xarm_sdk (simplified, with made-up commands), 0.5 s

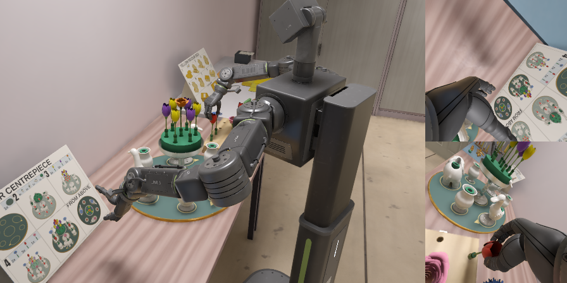R 585 -217 125, 1 -1 -100, 13 99 0, 28, tips 13 17 105, 20 58 106, 5 57 106, -8 34 55, -18 32 50. L 359 543 166, 96 17 -22, 21 3 98, 81, tips 13 12 103, 17 -91 104, 4 -92 105, -11 -92 102, -23 -90 84. Base. Camera -456 1015 864, 57 -67 -48, -75 -66 3
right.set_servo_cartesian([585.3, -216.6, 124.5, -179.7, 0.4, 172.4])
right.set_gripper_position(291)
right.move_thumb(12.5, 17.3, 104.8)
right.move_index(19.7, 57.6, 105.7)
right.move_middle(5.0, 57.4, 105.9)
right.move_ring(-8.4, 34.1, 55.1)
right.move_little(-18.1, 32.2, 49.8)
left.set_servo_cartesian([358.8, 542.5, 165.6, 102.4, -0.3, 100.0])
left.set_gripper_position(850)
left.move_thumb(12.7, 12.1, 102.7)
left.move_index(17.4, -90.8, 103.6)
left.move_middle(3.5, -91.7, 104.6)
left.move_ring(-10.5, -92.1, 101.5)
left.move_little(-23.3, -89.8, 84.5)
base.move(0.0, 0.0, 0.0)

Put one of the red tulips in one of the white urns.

right.set_servo_cartesian([585.0, -217.7, 146.5, -180.1, 0.1, 172.3])
right.set_gripper_position(119)
right.move_thumb(13.5, 23.9, 103.8)
right.move_index(19.9, 54.6, 104.8)
right.move_middle(5.0, 53.5, 104.8)
right.move_ring(-8.4, 34.1, 52.1)
right.move_little(-17.2, 32.3, 47.7)
left.set_servo_cartesian([359.0, 542.2, 165.7, 102.4, -0.3, 100.0])
left.move_thumb(12.8, 12.2, 102.8)
left.move_index(17.4, -90.8, 103.7)
left.move_middle(3.6, -91.0, 104.5)
left.move_ring(-10.5, -92.2, 101.5)
left.move_little(-23.4, -89.7, 84.6)
base.move(0.1, 0.0, 0.0)
